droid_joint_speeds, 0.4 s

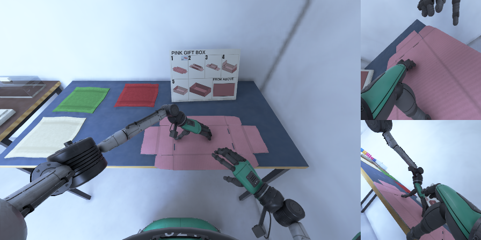R joints -38 12 9 117 116 -43 -107, 329 -157 62, 59 49 -64, 49 42 77, 96, tips 15 -12 123, 21 106 124, 4 106 125, -13 107 122, -28 104 102. L joints 53 10 -65 58 80 -58 -59, 496 -62 -2, 0 -1 -100, -1 100 -1, 96, tips 15 36 106, 21 -130 107, 4 -132 108, -13 -131 104, -31 -125 83. Torso joints 302. Base. Head 0 44. Camera 111 0 576, 67 0 -74, 0 -100 0

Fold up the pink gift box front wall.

[-0.05, 0.05, -0.24, 0.07, 0.03, 0.23, -0.14, 0.00, 0.000, 0.000, 0.000, 0.000, 0.000, 0.000, 0.000, 0.000, 0.000, 0.000, 0.000, 0.000, 0.000, 0.000, 0.000, -0.10, 0.33, 0.06, 0.33, 0.05, -0.06, -0.02, 0.00, 0.003, -0.001, 0.003, 0.000, 0.000, 0.000, 0.000, 0.000, 0.000, 0.000, 0.000, 0.000, 0.000, 0.000, 0.000, -0.003, 0.000, 0.000, 0.000, 0.00, 0.00]
